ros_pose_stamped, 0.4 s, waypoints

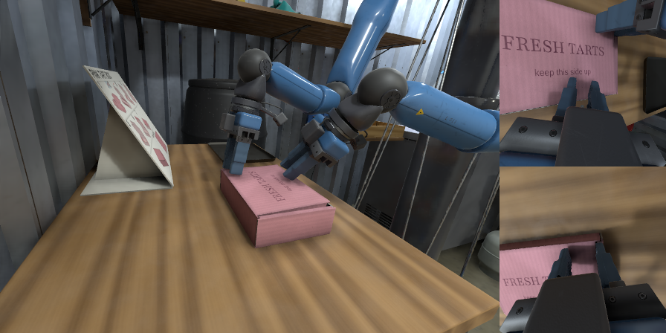R 594 -156 891, 22 6 -97, -13 -99 -9, 40. L 500 -65 904, 34 -53 -78, -36 -84 42, 21. Base. Camera 834 295 1068, -51 -80 -32, -85 52 7
right_pose: {position: {x: 0.5942, y: -0.1556, z: 0.8911}, orientation: {x: -0.991, y: 0.071, z: -0.110, w: 0.037}}
right_gripper: {position: 0.0397}
left_pose: {position: {x: 0.5005, y: -0.0646, z: 0.9040}, orientation: {x: 0.933, y: -0.131, z: 0.219, w: 0.254}}
left_gripper: {position: 0.0211}
base: {forward: 0.0000, left: 0.0000, turn_left: 0.000}

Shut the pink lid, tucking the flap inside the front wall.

right_pose: {position: {x: 0.5871, y: -0.1593, z: 0.9230}, orientation: {x: -0.990, y: 0.071, z: -0.112, w: 0.041}}
left_pose: {position: {x: 0.5040, y: -0.0350, z: 0.9392}, orientation: {x: 0.945, y: -0.123, z: 0.208, w: 0.220}}
left_gripper: {position: 0.0217}
base: {forward: 0.0002, left: 0.0000, turn_left: 0.000}
